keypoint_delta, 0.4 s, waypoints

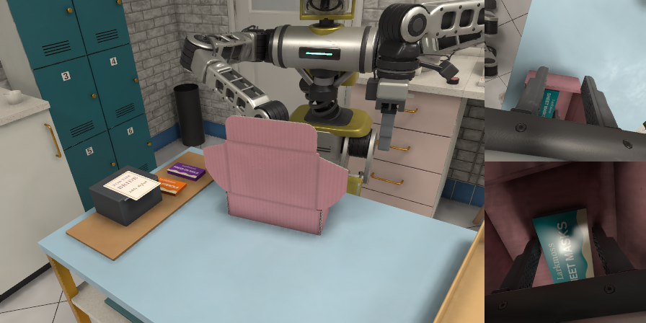R 42 515 705, 0 100 0, 40 0 92, 63. L 256 327 616, -3 100 -8, -40 -9 -91, 41. Base. Camera 534, -3 50 86, 100 6 0

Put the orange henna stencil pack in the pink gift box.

R490420510 L499500499500500501501500500 B500500500
